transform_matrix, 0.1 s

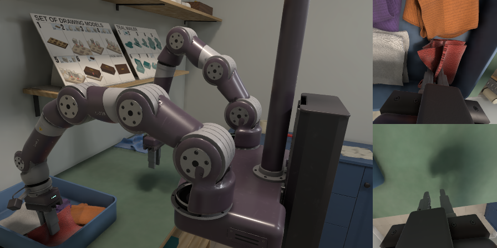R 397 -197 990, 1 0 -100, 2 -100 0, 26. L 518 198 915, -21 0 -98, -98 -1 21, 13. Base. Camera -86 656 1463, 36 -88 -29, -92 -39 5
right matrix: 1.000 0.021 0.015 0.397 0.021 -1.000 -0.002 -0.197 0.015 0.002 -1.000 0.990; gripper: 0.026
left matrix: 0.007 -0.977 -0.214 0.518 -1.000 -0.007 -0.002 0.198 0.000 0.214 -0.977 0.915; gripper: 0.013
base: 0.000 0.000 0.000

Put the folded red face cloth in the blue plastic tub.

right matrix: 1.000 0.021 0.014 0.397 0.021 -1.000 -0.002 -0.198 0.014 0.002 -1.000 0.990
left matrix: 0.006 -0.977 -0.212 0.527 -1.000 -0.006 -0.002 0.198 0.000 0.212 -0.977 0.900; gripper: 0.009
